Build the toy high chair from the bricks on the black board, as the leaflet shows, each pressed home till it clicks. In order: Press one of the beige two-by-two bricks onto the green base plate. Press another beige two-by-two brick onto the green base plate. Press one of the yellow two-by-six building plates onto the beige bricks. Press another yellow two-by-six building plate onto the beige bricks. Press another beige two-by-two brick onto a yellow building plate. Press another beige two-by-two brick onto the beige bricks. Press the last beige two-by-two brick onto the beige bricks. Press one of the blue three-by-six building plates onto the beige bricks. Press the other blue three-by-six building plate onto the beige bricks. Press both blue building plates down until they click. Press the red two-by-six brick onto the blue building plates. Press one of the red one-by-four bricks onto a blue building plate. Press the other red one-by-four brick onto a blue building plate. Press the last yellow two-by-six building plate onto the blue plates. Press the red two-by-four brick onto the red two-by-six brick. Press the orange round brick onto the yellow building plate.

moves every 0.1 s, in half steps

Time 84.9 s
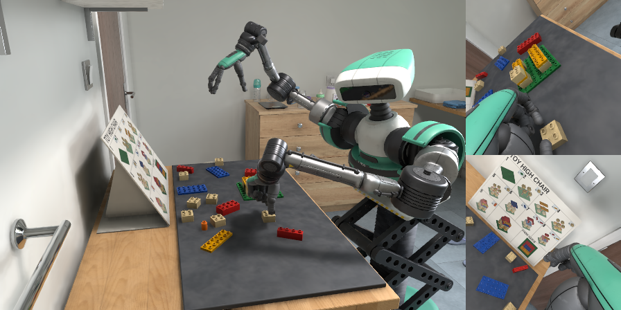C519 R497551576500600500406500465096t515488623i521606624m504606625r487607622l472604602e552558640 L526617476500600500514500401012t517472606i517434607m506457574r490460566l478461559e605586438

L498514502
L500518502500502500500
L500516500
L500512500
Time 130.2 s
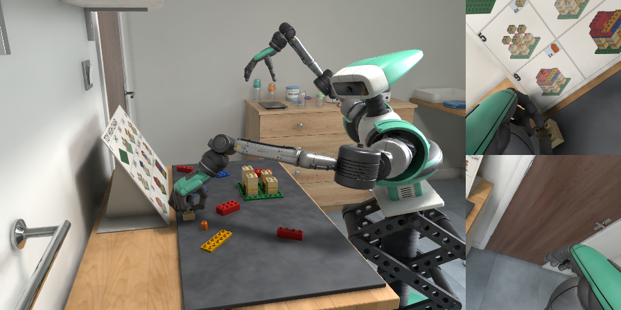C519 R530551650500600500401500516096t515488623i521606624m504606625r487607622l472604602e609559678 L471620477500600500598500521007t517469607i518438608m507456568r490460561l479460555e575577452

L557452537500542500500t501494497i501506497m500500497r500499497l500499498
L576450550500556500500m500500497l500499498
L588452557500566500500t501492496i502508496m500500497r500499498l500499498
L590456561502570500500t501491496i502509496m500499498
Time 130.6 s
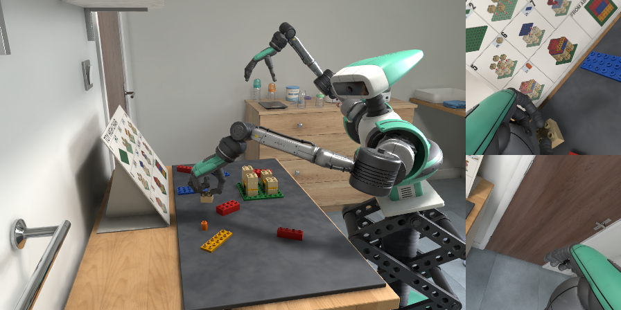C519 R530551650500600500401500516096t515488623i521606624m504606625r487607622l472604602e609559678 L483611485500600500599500490007t517470607i518438608m507456565r490459558l479460552e584578446

L590460561502570500500t501490495i502510495r499499499l500499499
L590462561502570498500t501489494i502511494
L592466560502570498500t501488493i502512493r500499499
L592470560502570498500r500499499e519498494
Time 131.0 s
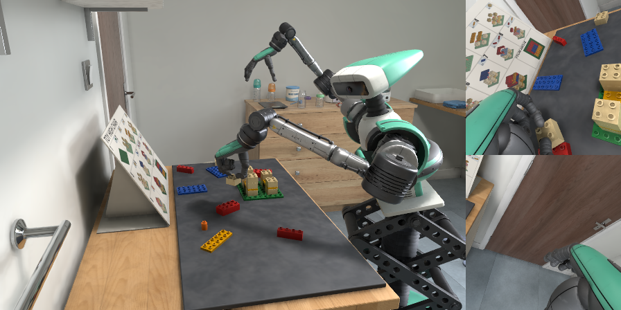C519 R530551650500600500401500516096t515488623i521606624m504606625r487607622l472604602e609559678 L504602499500600500579500439008t517469607i518438608m507455563r490458556l478458551e591580442

L592474560502570498500t501488494e514494497
L591478563502570498500
L588494561502568498500
L586508558502564498500
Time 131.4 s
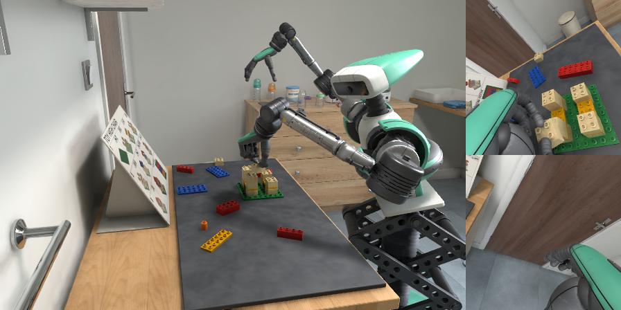C519 R530551650500600500401500516096t515488623i521606624m504606625r487607622l472604602e609559678 L522598511500600500542500409008t517469607i518438608m507455563r490457556l478458551e592579441

L569524545502550498500
L540536526502530498500
L515534511502512498500
L502520502t501492496i501509495m500500499
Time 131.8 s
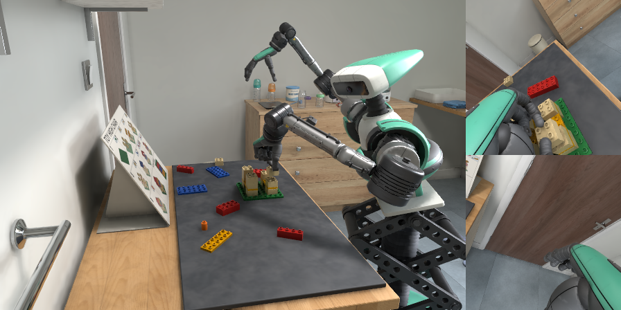C519 R530551650500600500401500516096t515488623i521606624m504606625r487607622l472604602e609559678 L532604517501600500519500402008t517469607i518438608m507455563r490457556l478458551e593581441

Lt501495497i501506497r500499499
hold
hold
L500504500500502500500
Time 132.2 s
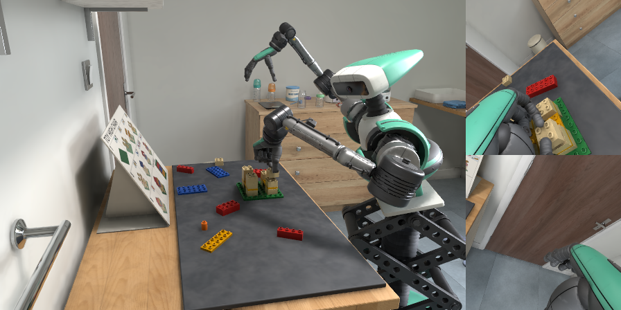C519 R530551650500600500401500516096t515488623i521606624m504606625r487607622l472604602e609559678 L532605517501600500519500402008t517469607i518438608m507455562r490457555l478458551e593581441

L498508500502504502500
L500510500
L500508500
L500506500
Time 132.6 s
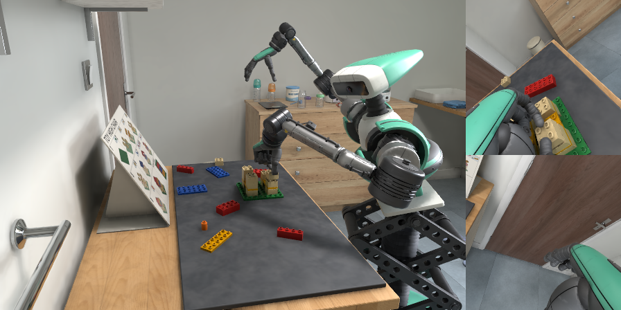C519 R530551650500600500401500516096t515488623i521606624m504606625r487607622l472604602e609559678 L532607517501600501517501401008t518469607i518438608m507455562r490457555l478458551e593582441

L500506500
L500514500496500499500
L500526500491500498500
L500532502489500498500t500494497i501508496
